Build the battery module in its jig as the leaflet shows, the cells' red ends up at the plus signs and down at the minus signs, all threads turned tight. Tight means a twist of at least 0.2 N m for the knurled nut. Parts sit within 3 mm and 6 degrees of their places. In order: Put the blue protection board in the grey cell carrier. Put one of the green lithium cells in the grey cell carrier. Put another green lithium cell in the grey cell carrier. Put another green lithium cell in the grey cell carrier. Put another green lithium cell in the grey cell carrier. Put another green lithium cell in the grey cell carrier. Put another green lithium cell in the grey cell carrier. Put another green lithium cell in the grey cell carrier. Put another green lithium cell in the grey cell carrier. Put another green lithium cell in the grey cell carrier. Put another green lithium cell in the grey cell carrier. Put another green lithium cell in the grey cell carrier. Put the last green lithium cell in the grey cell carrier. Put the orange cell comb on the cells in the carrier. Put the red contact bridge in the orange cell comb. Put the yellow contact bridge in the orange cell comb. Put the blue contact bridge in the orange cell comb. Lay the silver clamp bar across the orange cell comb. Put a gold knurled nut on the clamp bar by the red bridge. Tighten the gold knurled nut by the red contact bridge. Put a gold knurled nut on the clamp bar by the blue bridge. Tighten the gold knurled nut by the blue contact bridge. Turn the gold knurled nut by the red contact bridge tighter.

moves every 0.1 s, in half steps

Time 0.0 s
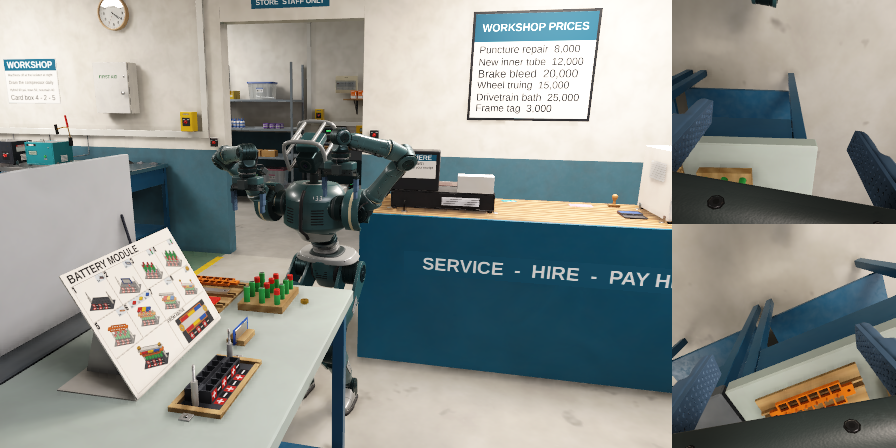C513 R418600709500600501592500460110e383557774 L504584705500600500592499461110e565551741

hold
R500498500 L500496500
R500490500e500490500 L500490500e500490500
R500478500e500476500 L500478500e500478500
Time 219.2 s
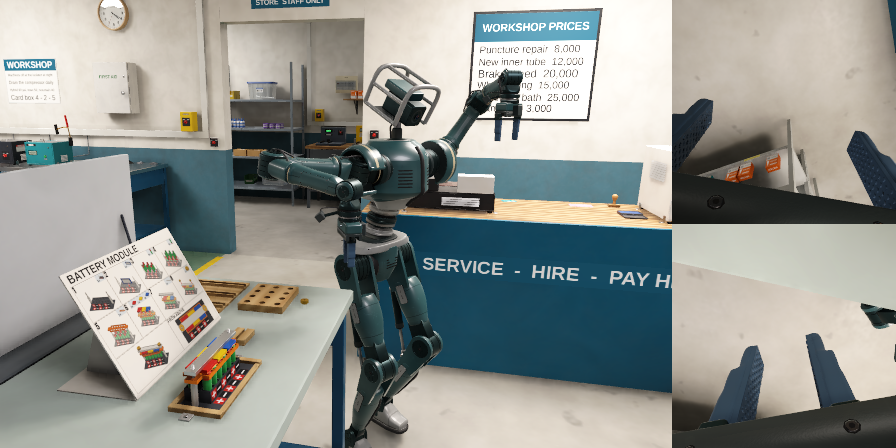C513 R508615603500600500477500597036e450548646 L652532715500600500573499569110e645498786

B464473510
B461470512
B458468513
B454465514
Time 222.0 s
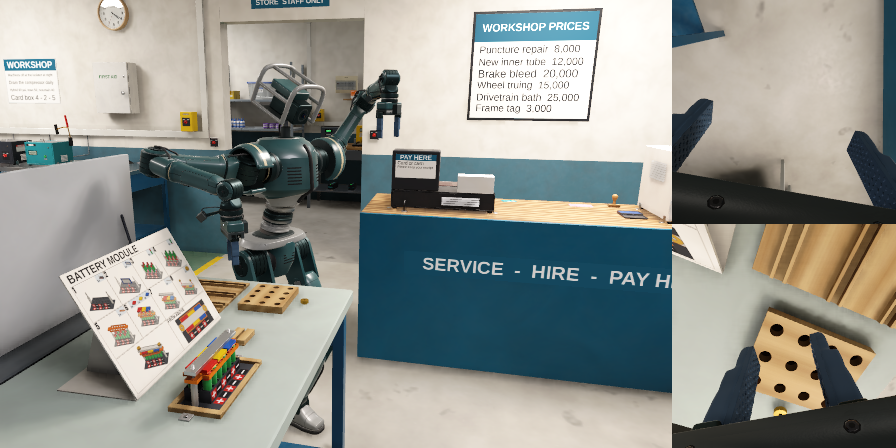C513 R422618610500600500458500591042e358546643 L549532743501600500560499580110e529498811

R421532538500480500500
R410536538500474500500e462468582
R409534531500470500500e467476580
R404534521500468500500e476480572
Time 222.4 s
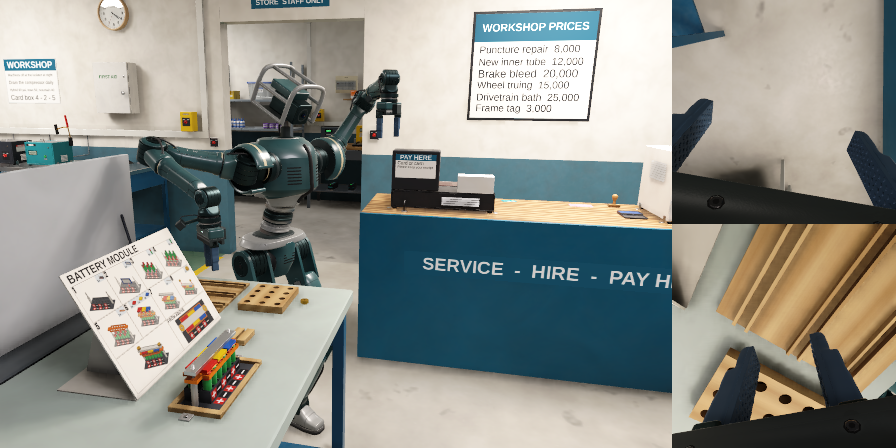C513 R402625618500600500441500581042e350540659 L549532743501600500560499580110e529498811

R401534507500468500500e483484562
R400530494500468500500e488492549
R403526480500468500500e489500534
R404522465500468500500e494508515
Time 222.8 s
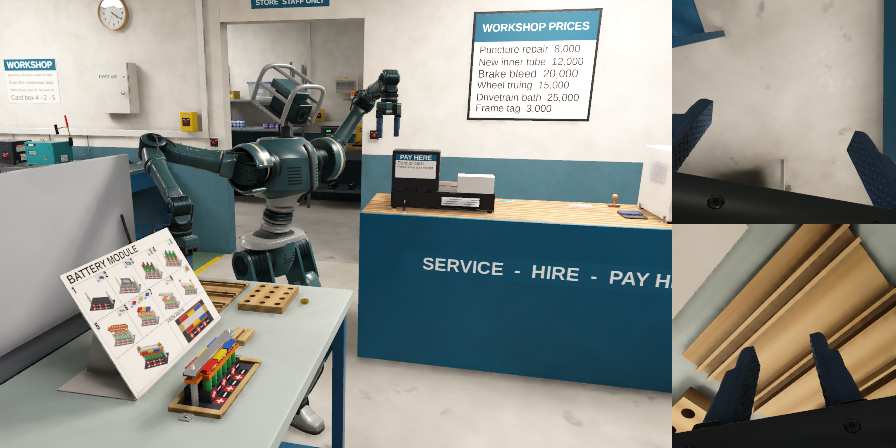C513 R381631616501600500424500564042e347538670 L549532743501600500560499580110e529498811

R409518452499468502500e497516497
R415516442499468502500e499520485
R418514434499466502500e502526473
R421514431500466500500e503536465
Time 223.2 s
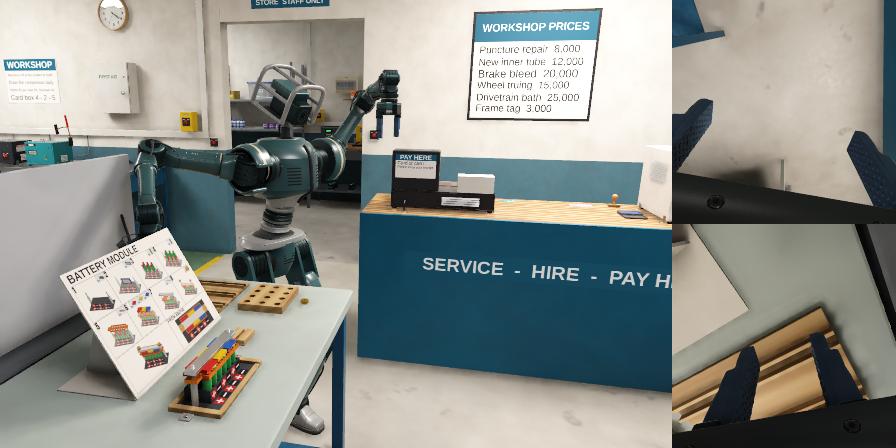C513 R363635603501600501410500545042e347542667 L549532743501600500560499580110e528499811

R425514426500468500500e507538453
R430514420499468502500e515536444
R440514417497468501500e522538438
R452516413497472501500e531542424
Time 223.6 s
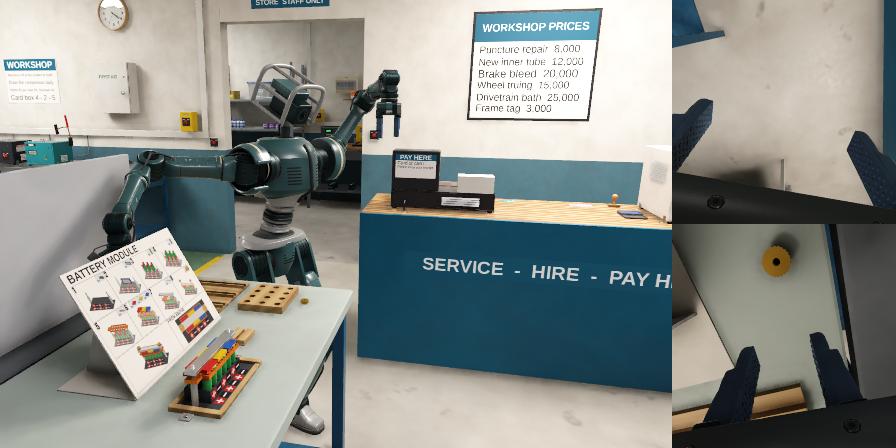C513 R348638586501600501403501523042e350551656 L549532743501600500560499580110e529498812

R463518413500478500500e543542416
R478524434499488502500
R490526460499494502500
R494518483
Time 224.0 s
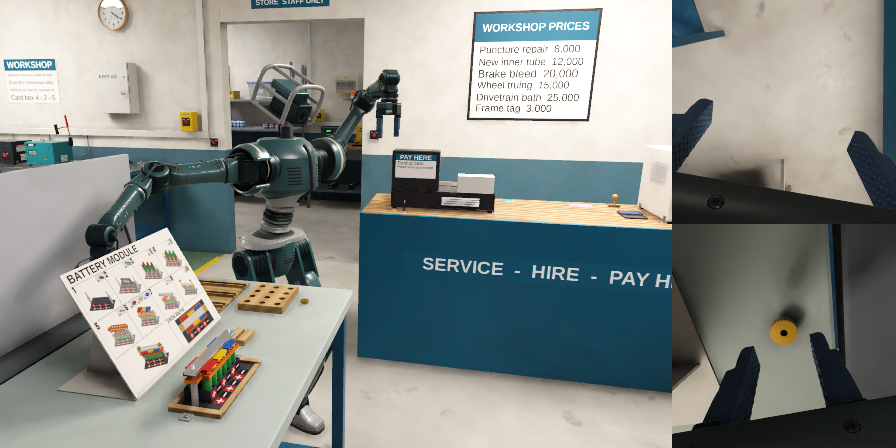C513 R344643574501600501401501514042e358558641 L549532743501600500560499580110e528499811

hold
hold
hold
R500520500499500502500
R500540500
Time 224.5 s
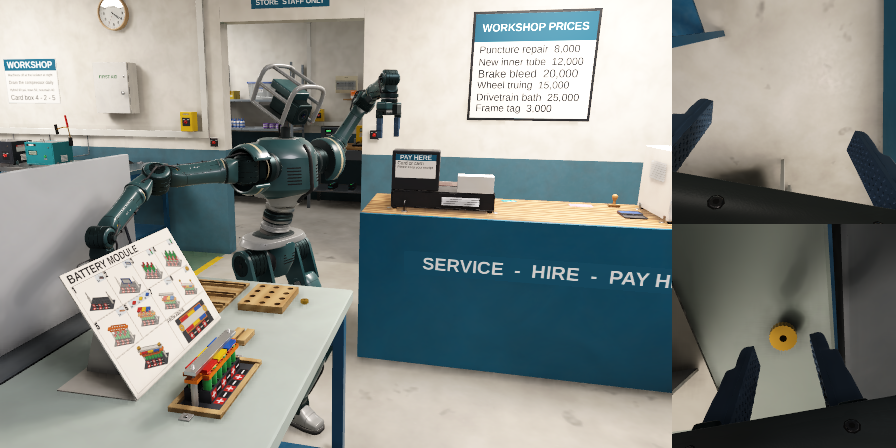C513 R344645574500600501401500514042e359559640 L549532743501600500560499580110e528499811

R502542501497500501500
R500534500
R500518500
R501506498
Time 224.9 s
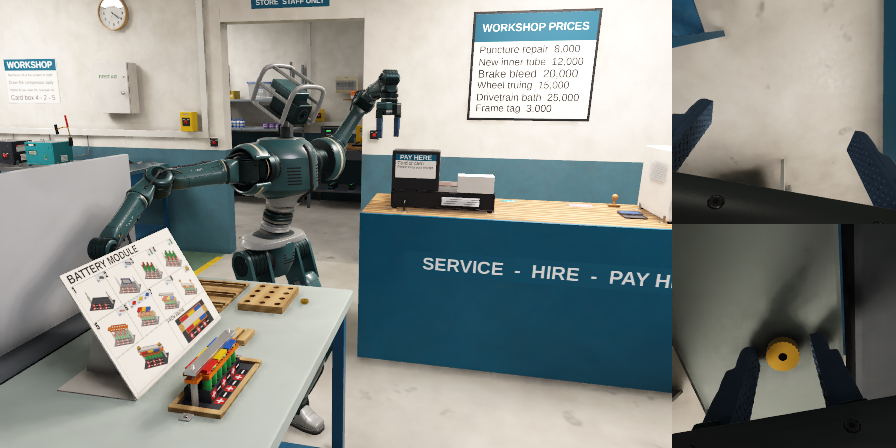C513 R344652574500600500401500514042e361561638 L549532743501600500560499580110e528499811

hold
R500500500500500500460
R500500500500500500460
R499500502500500500461
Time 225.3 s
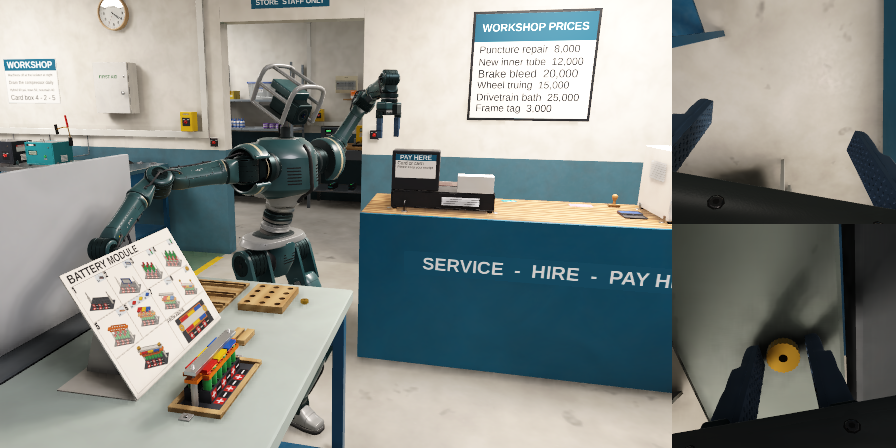C513 R344652574500600500401500514030e361561638 L549532743501600500560499580110e528499811

hold
R500500500
hold
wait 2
R505484510502502501500
